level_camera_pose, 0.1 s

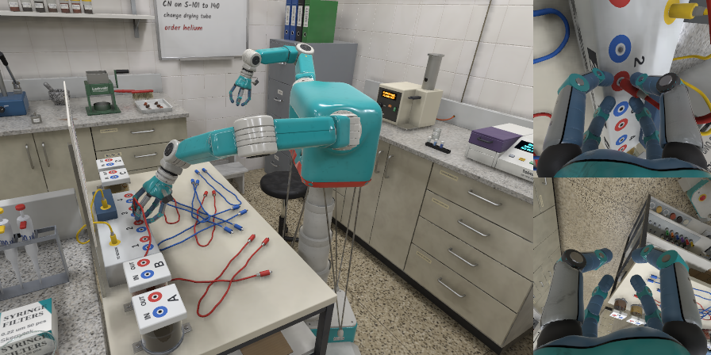R -122 404 1641, -29 96 -3, 9 0 -100, 34, tips 0 -24 124, 24 0 123, 0 24 123, -24 0 123. L -344 558 856, -51 82 -27, -17 -40 -90, 28, tips 0 21 124, 22 0 124, 0 -20 123, -21 0 123. Base. Camera 649, 2 44 90, 100 -4 0
R469601660471596497509500400034t500500500i500500500m500500500r500500500 L414639464449582473483460410028t500500500i500500500m500500500r500500500 B500500500

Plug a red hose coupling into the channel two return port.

L414639464449582473483460410029i499500500
